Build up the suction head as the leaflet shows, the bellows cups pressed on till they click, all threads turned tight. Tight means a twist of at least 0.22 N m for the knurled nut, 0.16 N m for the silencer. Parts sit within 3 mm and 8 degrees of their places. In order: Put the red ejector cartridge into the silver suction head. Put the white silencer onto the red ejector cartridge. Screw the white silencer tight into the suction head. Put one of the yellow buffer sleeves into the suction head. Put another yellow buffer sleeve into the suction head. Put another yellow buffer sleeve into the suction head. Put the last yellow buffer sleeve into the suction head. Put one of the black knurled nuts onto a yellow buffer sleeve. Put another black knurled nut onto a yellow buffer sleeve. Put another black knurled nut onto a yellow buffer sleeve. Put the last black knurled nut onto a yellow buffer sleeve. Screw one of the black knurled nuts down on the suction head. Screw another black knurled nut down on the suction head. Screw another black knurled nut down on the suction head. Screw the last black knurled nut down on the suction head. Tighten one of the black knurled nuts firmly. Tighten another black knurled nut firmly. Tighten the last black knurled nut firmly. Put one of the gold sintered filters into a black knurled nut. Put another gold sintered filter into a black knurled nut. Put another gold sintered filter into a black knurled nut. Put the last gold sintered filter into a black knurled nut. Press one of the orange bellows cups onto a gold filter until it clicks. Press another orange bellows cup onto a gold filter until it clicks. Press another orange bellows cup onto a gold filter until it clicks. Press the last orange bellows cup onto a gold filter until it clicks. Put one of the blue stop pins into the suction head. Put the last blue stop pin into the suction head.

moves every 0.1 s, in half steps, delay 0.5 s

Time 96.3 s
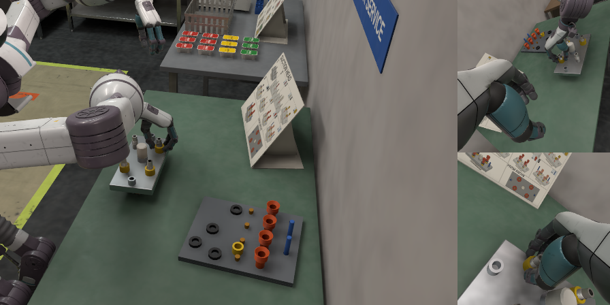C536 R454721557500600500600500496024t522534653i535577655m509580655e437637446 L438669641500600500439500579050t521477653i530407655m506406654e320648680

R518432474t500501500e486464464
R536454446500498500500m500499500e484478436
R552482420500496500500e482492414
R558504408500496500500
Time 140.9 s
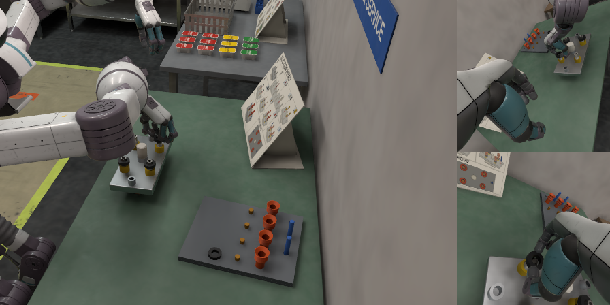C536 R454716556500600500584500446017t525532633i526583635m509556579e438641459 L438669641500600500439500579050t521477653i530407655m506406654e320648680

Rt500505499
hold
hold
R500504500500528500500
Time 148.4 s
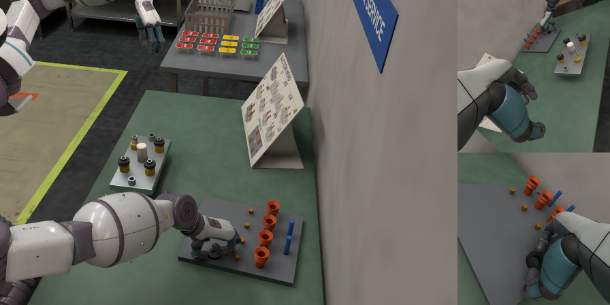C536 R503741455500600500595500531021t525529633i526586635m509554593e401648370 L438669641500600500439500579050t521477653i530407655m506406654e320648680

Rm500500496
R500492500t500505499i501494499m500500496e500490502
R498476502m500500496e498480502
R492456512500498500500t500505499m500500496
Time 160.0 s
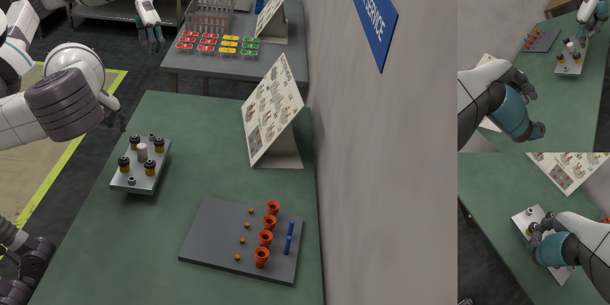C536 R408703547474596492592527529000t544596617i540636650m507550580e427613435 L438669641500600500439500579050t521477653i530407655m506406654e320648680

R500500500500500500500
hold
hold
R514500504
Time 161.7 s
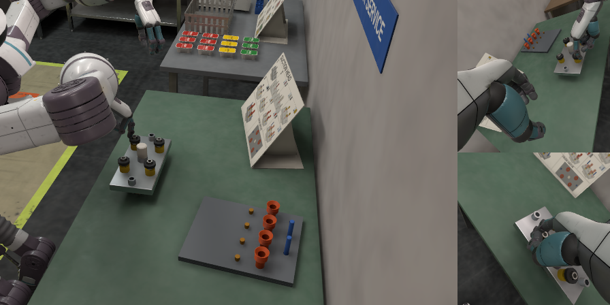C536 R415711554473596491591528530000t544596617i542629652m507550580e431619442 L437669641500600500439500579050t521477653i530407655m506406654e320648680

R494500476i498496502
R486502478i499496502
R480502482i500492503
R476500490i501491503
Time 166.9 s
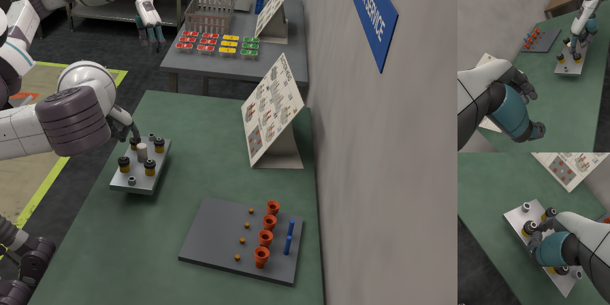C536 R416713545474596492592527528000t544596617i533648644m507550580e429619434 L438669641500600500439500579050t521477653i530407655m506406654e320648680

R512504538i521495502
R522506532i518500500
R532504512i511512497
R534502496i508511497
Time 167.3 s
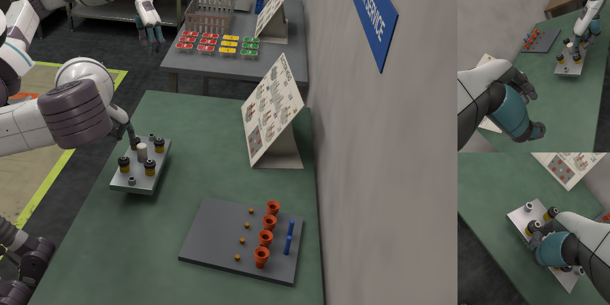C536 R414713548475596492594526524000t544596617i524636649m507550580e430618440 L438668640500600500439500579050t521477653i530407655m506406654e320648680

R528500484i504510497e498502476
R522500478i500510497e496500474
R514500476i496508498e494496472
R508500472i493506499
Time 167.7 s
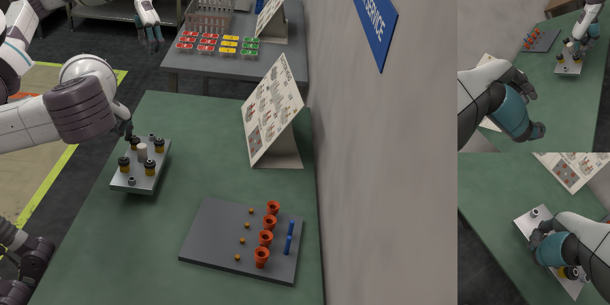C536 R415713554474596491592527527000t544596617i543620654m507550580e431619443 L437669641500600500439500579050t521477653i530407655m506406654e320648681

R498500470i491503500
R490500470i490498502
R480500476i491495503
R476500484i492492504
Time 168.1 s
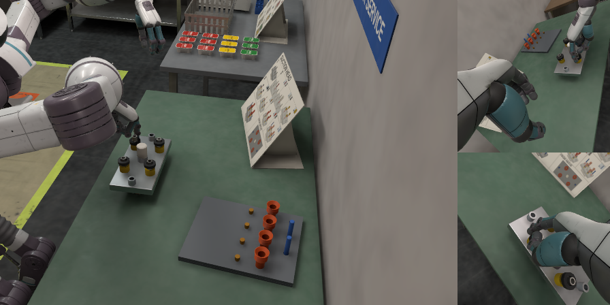C536 R420713552474596491591528530000t544596617i554633649m507550580e431621439 L438669641500600500439500579050t521477653i530407655m506406654e320648680

R478500494i493490505
Ri496487506
Ri499486506
Ri500488504
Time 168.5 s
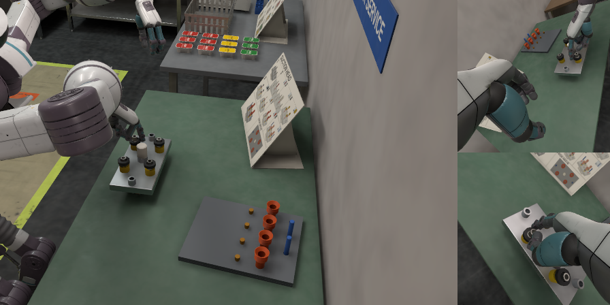C536 R420713547474596492592527529000t544596617i546648644m507550580e430620433 L438669641500600500439500579050t521477653i530407655m506406654e320648680

Ri501488504
hold
Ri503494502
R500500500
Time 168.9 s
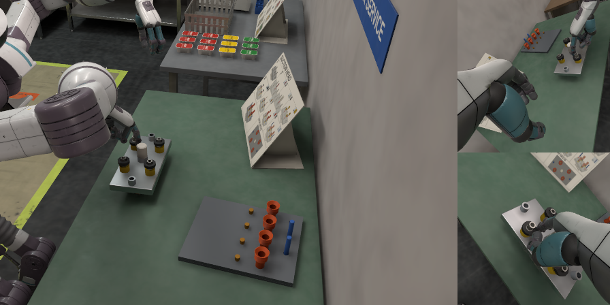C536 R418713545474596492592527528000t544596617i536644646m507550580e430620433 L438669641500600500439500579050t521477653i530407655m506406654e320648680

R506500494i504498500
R510498486i505499500
R508496482i506500500
R506490484i503506499
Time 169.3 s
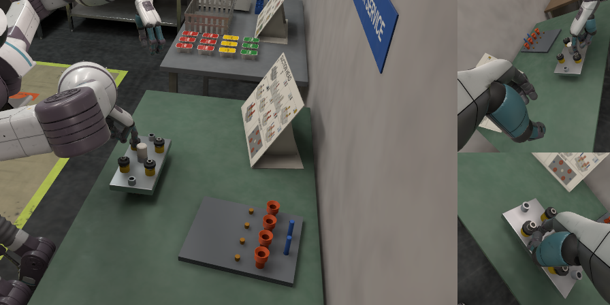C536 R417714545474596491592527528000t544596617i534631651m507550580e430620433 L438669641500600500439500579050t521477653i530407655m506406654e320648680

R502478492i500507498
R502460500i499506498e488474492
R502438506i499503499e484464494
R504430510500504500500e482458500
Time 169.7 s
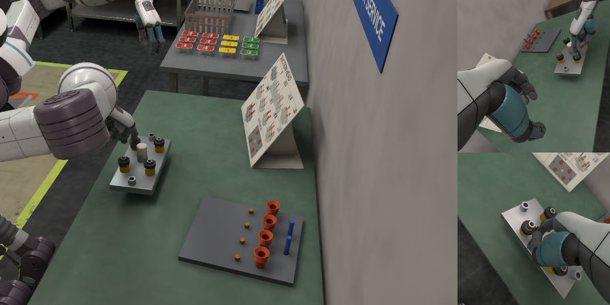C536 R418713544474596491592527529000t544596617i538628652m507550580e429620431 L438669641500600500439500579050t521477653i530407655m506406654e320648680

R506448518500518500500e490466518
R510474526500530500500e498474538
R512494534500538502500e504482554
R516500538500540500500e504482560
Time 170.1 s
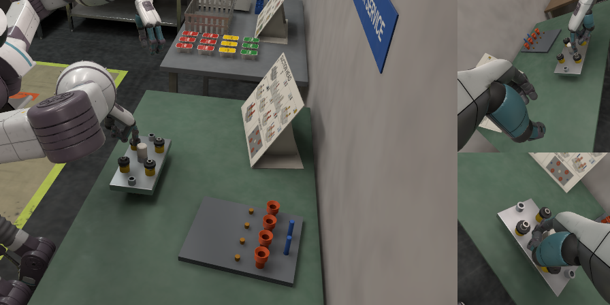C536 R419709542474596492592527529000t544596617i541635650m507550580e428618428 L438669641500600500439500579050t521477653i530407655m506406654e320648680

R514504540500540500500e504484562
R514504538500538500500
R514502540500538500500
R514502540500540498500
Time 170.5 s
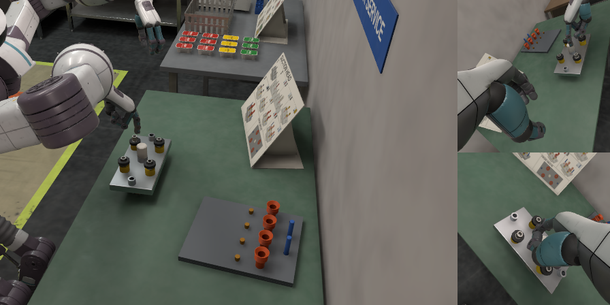C536 R420699545473596495594527519000t544596617i540636650m507550580e425611431 L438668641500600500439500579050t521477653i530407655m506406654e320648680

R514502540500540498500
R514504538500538498500e512518556
R514504538500538500500e522544552
R512506536500538500500e526556548
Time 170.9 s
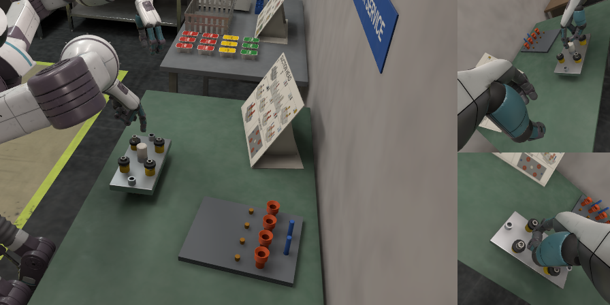C536 R423699553472596502596528492000t544596617i540636650m507550580e426608443 L438669641500600500439500579050t521477653i530407655m506406654e320648680

R510506530500538500500e520550544
R508514524500532500500e512534538
R506536520500520500500e516546530
R504554516e524572522
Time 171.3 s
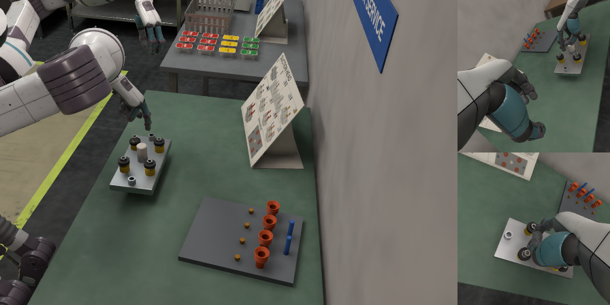C536 R426699561474596510590528466000t544596617i540636650m507550580e427609455 L438669641500600500439500579050t521477653i530407655m506406654e320648680

R504554510e522568512
R504540504
R500518500
hold
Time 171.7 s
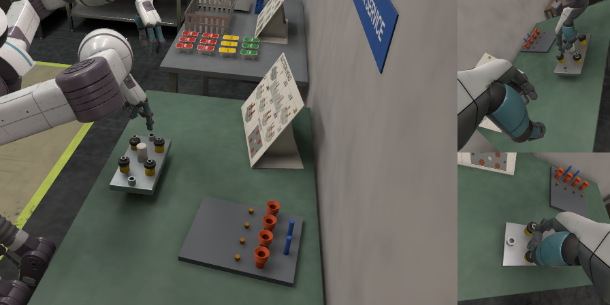C536 R428701568477596516578528444000t544596617i540636650m507550580e432618463 L438669641500600500439500579050t521477653i530407655m506406654e320648680

R498498500
hold
hold
R510500494
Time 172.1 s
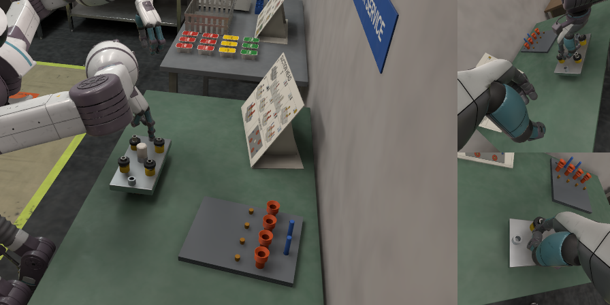C536 R429710570477596517576528442000t544596617i540636650m507550580e435630466 L438669641500600500439500579050t521477653i530407655m506406654e320648680

R520500486
R528500486500502500500
R530500496
R532502502
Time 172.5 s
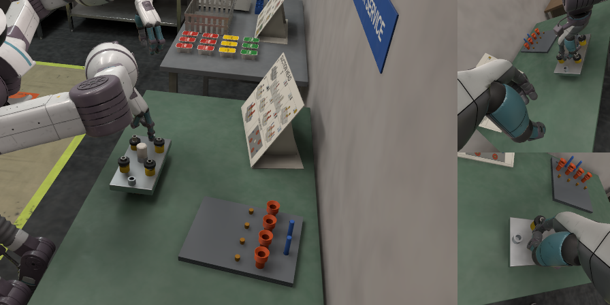C536 R429711570478596517577528442000t544596617i540636650m507550580e435630466 L438669641500600500439500579050t521477653i530407655m506406654e320648680

R532502502i501506498e504516498
R532502494i501511496e508530490
R528504484i501513495e510536480
R522502476i500514495e506522478
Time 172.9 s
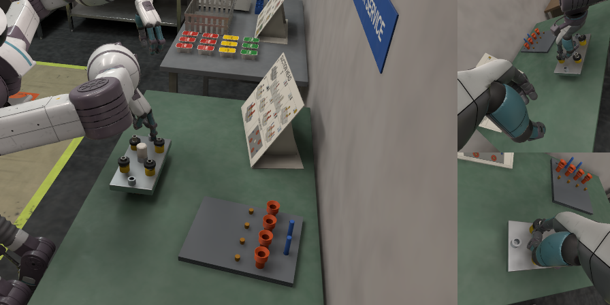C536 R432711568478596517576528442000t544596617i540632651m507550580e436630464 L438669641500600500439500579050t521477653i530407655m506406654e320648680

R514502470i498512496e502508478
R506502468i497510496e500500476
R496500470i495504498e500500476
R486500474i495502499
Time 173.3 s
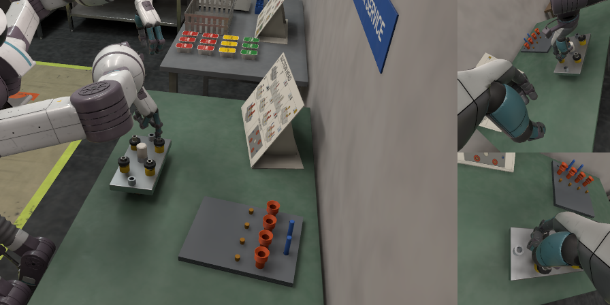C536 R438711569478596517577528442000t544596617i541628652m507550580e437635462 L438669641500600500439500579050t521477653i530407655m506406654e320648681

R482500478498502500500i495501500
R478500486i495500500
R474502494i497497501
R474502502i499493503
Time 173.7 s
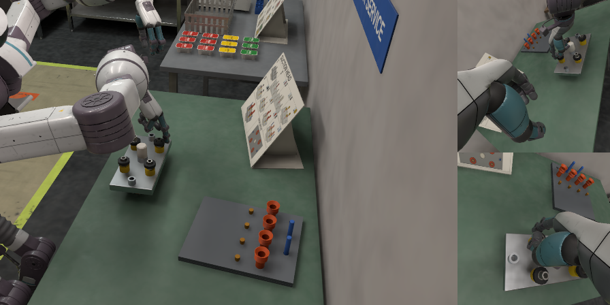C536 R441711565478596517577528442000t544596617i544642647m507550580e437636458 L438669641500600500439500579050t521477653i530407655m506406654e320648680

R476502510i500491504
R480500518i500489505
R484500524i501489505
R492502530i502492503
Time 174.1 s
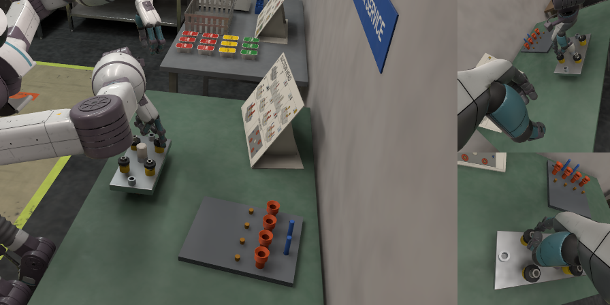C536 R438711560478596517576527442000t544596617i539645646m507550580e437636455 L438669641500600500439500579050t521477653i530407655m506406654e320648680

R500502532i504492503
R510502532i507494503
R520502528i509496502
R528504518i508500500
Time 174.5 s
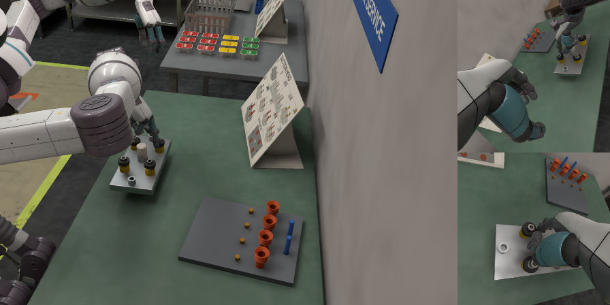C536 R433712561479596516576527441000t544596617i535643647m507550580e437636457 L438668640500600500439500579050t521477653i530407655m506406654e320648680

R530502508i507500500
R530500498i506503499
R528500492e500496486
R524500484i503509497
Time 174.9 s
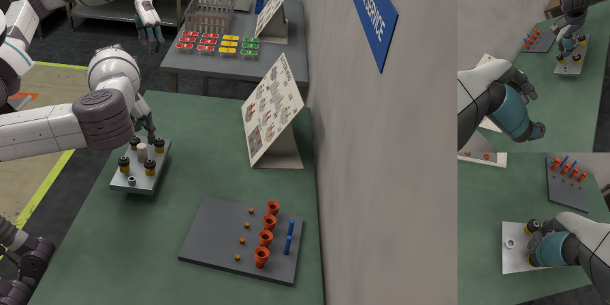C536 R432711566479596516575527440000t544596617i533630652m507550580e437636462 L437668641500600500439500579050t521477653i530407655m506406654e320648680

R520500478i501511497
R512502472i500512496
R506502468i497512496
R496500468i494510496
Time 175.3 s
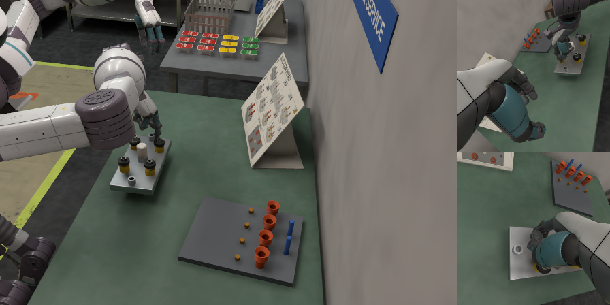C536 R437712569478596516576527441000t544596617i542624654m507550580e437637463 L438669641500600500439500579050t521477653i530407655m506406654e320648681

R486500472i493508497
R478500480i493503499
R474500488i495501500
R474500498i494500500
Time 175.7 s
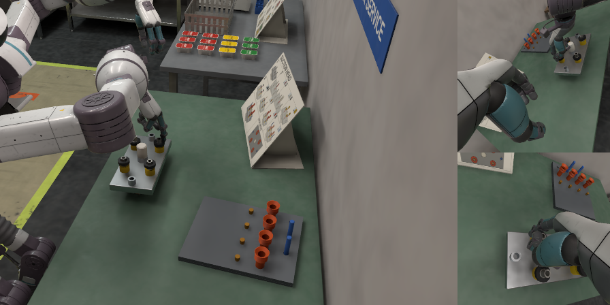C536 R440712566478596517577528443000t544596617i549630652m507550580e437637460 L438669641500600500439500579050t521477653i530407655m506406654e320648681

R474502506i495498501
R476502514i496496502
R480502520i499493504e498492526
R486500526i500491505e498492528
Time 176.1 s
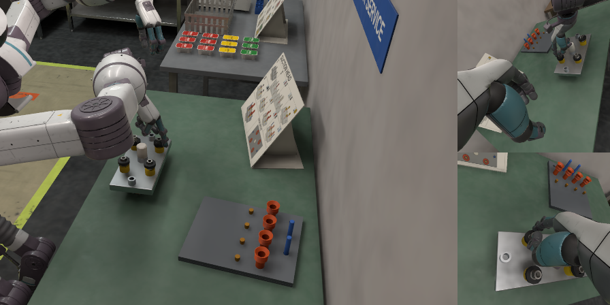C536 R439712561478596517577527442000t544596617i544645645m507550580e437637455 L438669640500600500439500579050t521477653i530407655m506406654e320648680

R494500530i502489505
R504502532i505487506
R514502532i508488505
R524504526i511488505
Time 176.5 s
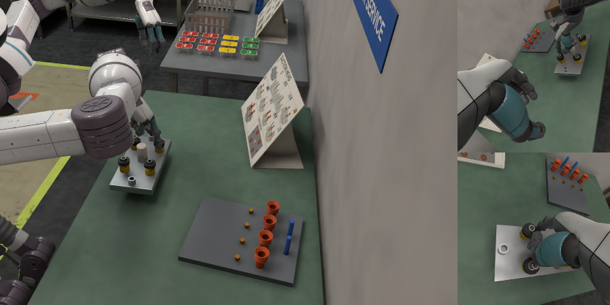C536 R434712561479596516576527441000t544596617i537649644m507550580e437637456 L438669641500600500439500579050t521477653i530407655m506406654e320648680

R532504522i514492503
R534508508i510497501
R532504496i506500500
R526500486i504503499
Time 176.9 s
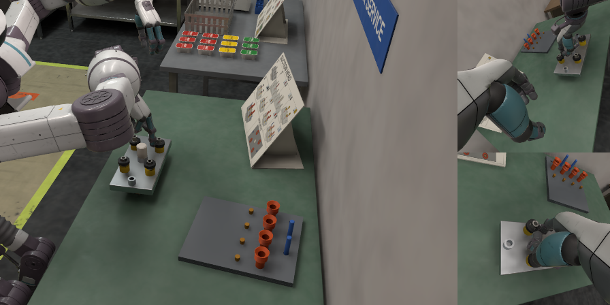C536 R432712565479596516575527439000t544596617i529641647m507550580e437636461 L437668640500600500439500579050t521477653i530407655m506406654e320648680

R522498480i503507498
R516500476i502509497
R510500470i500511497
R502500468i498512496
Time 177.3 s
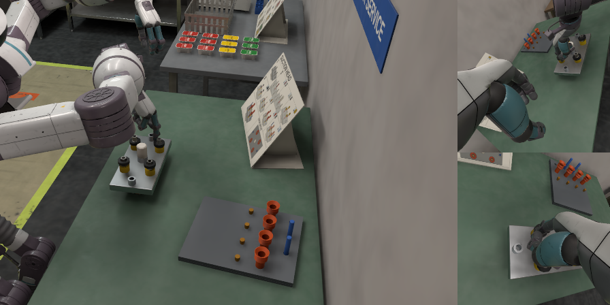C536 R436713569478596516576527440000t544596617i540624654m507550580e437637464 L438669641500600500439500579050t521477653i530407655m506406654e320648681

R492500466i494512496
R482500470i491511496
R474500478i490505499
R470500492i492502500e498490500
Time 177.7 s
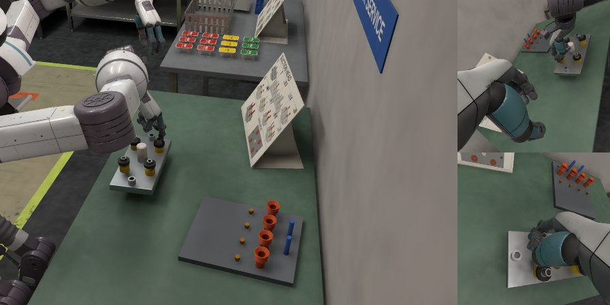C536 R440713567478596517577528442000t544596617i546622654m507550580e438638460 L438669641500600500439500579050t521477653i530407655m506406654e320648680

R470500504i492497502
R474502512i493494503
R478502518i496492504
R486502524i498490505
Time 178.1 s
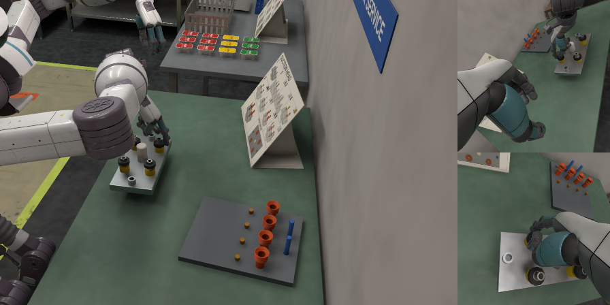C536 R440713561478596517577528443000t544596617i548641646m507550580e438638455 L438669641500600500439500579050t521477653i530407655m506406654e320648680

R492500528i502490505
R500500530i505492504
R510502530i507492503
R520502528i510494502
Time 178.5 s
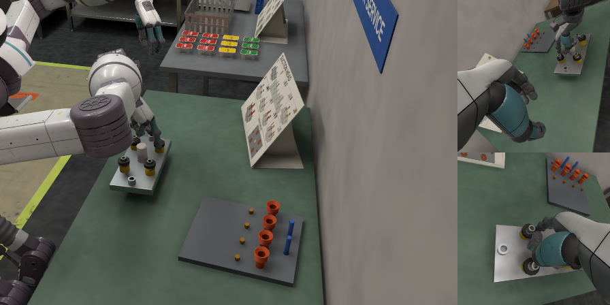C536 R434713561479596516576527441000t544596617i535646645m507550580e437636457 L438669641500600500439500579050t521477653i530407655m506406654e320648680

R528504522i512498501
R532504512i509501500
R532502500i506505498
R528500490i504509496
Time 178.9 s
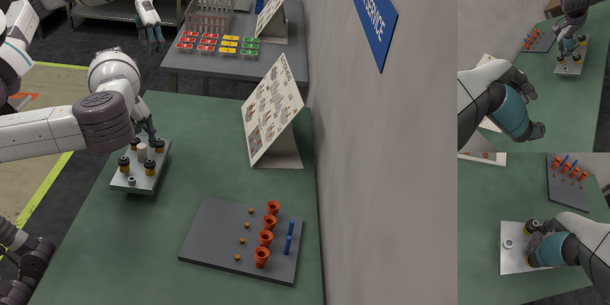C536 R432713565479596516575527440000t544596617i530638649m507550580e437637461 L438668640500600500439500579050t521477653i530407655m506406654e320648680

R526500482i502512496
R520500476i502512496
R514502470i498511497
R504502468i496510497e498490474
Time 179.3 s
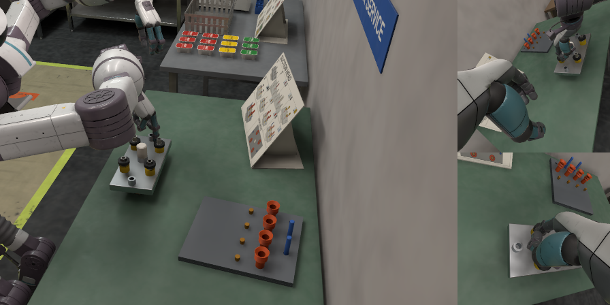C536 R436713569478596516576527441000t544596617i540625653m507550580e437638464 L438669641500600500439500579050t521477653i530407655m506406654e320648681

R494500468i493506498e498490476
R484500476i493502499
R480498482i495500500
R476502490i495498501
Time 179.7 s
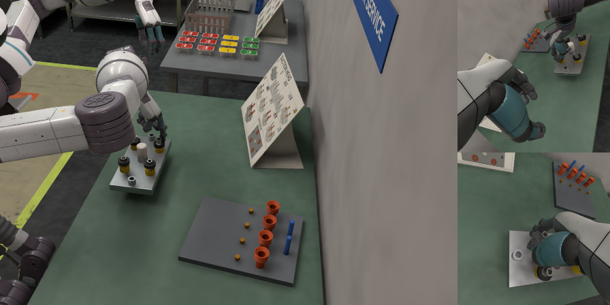C536 R440713567478596517577528442000t544596617i546630651m507550580e438638461 L438669641500600500439500579050t521477653i530407655m506406654e320648680

R474500498i496494503
R472500508i496492504
R474500514i498490504
R480502514i500488505
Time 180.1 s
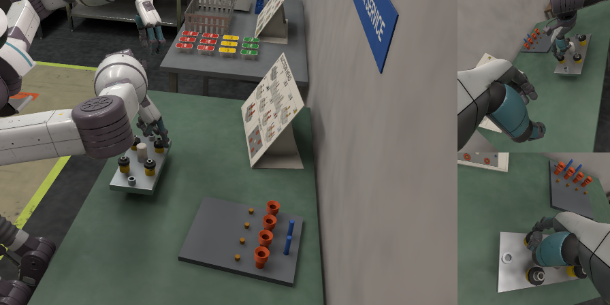C536 R440713561478596517577527442000t544596617i543643646m507550580e437637456 L438668641500600500439500579050t521477653i530407655m506406654e320648680

Ri500485506
R494500508i500483507
R494500508i501482508
Ri504488505
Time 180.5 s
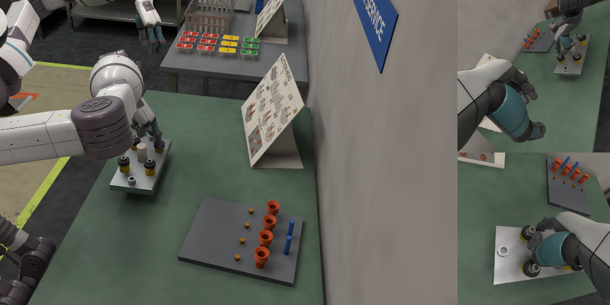C536 R435713560479596517576527441000t544596617i538646645m507550580e437637455 L438669641500600500439500579050t521477653i530407655m506406654e320648680

R500500502i505491503
R496502494i504493502
R492500488i505496501
R488498486i504497501
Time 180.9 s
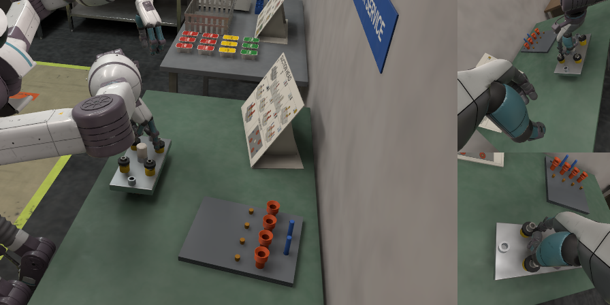C536 R433714561479596516576527440000t544596617i535638649m507550580e437637458 L438669641500600500439500579050t521477653i530407655m506406654e320648680

R490490488i502506498
R494476492i500508497
R498458496i499509497e494474492
R498438496e484438492
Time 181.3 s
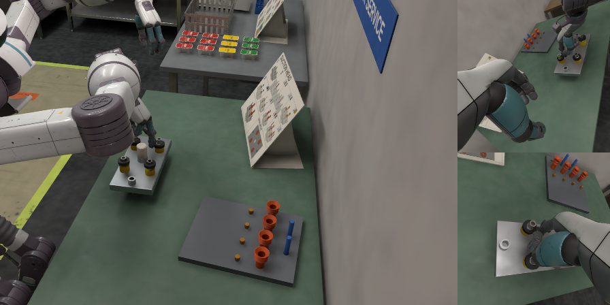C536 R432714561478596516576527440000t544596617i537628652m507550580e437637457 L438669641500600500439500579050t521477653i530407655m506406654e320648680

R498430488500496500500e476418482
R496448472500482500500e478436462
R494474456500470502500
R496494444500464502500
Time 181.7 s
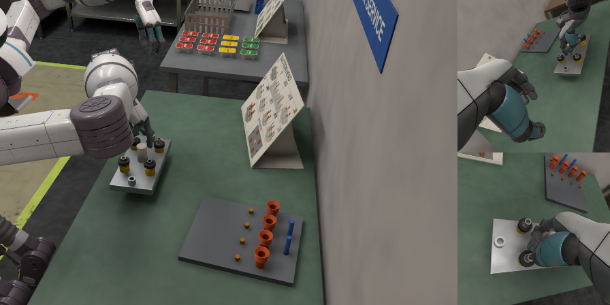C536 R430712559478596517576527441000t544596617i541632651m507550580e437636454 L438669641500600500439500579050t521477653i530407655m506406654e320648680

R496500438500462502500
R494502436500460500500
R492502436500460500500
R492502436500460500500e480510414
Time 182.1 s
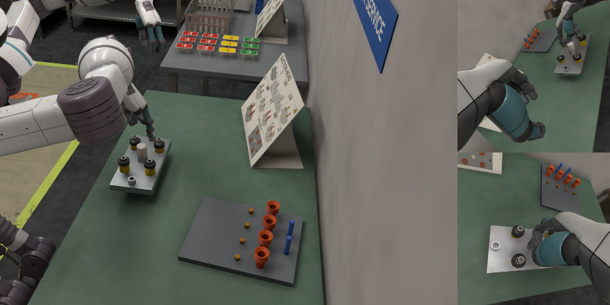C536 R430700556478596516579527445000t544596617i540636650m507550580e433623450 L438669641500600500439500579050t521477653i530407655m506406654e320648680

R492504436500460500500
R492504436500460502500
R492502436500460502500e478542412
R494502436500460502500e474544410
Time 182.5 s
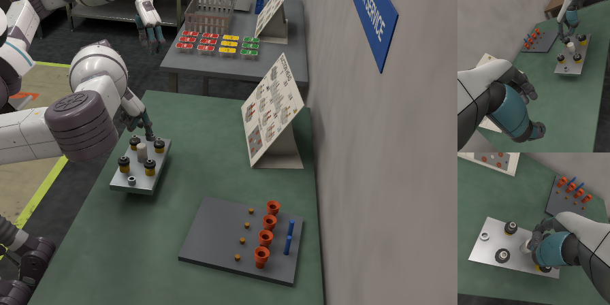C536 R429699544474596509591528468000t544596617i540636650m507550580e432625435 L438669641500600500439500579050t521477653i530407655m506406654e320648680

R492504438500462500500
R494506450500462500500
R494514462498468500500
R496536472498480502500
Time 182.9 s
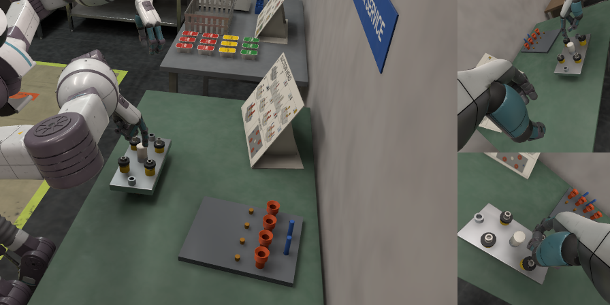C536 R427700531473596502596527495000t544596617i540636650m507550580e428628417 L438669641500600500439500579050t521477653i530407655m506406654e320648680

R498554478
R500554488
R500538494
R500518500
